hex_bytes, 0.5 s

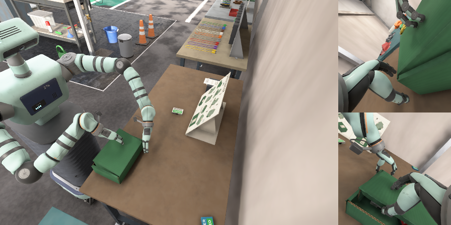R -248 783 537, 18 96 22, 90 -6 -43, 48, tips 11 6 104, 18 60 105, 5 74 106. L -97 847 540, 1 98 -21, -4 21 98, 60, tips 13 -3 105, 18 -75 105, 4 -76 105. Base. Camera 1695, 3 72 69, 100 -4 0

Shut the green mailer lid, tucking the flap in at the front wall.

7F57EC8317A28107E99C28038457E68037DC7F48027F37F38008008008008008003FE800800800800800800800800800800800800
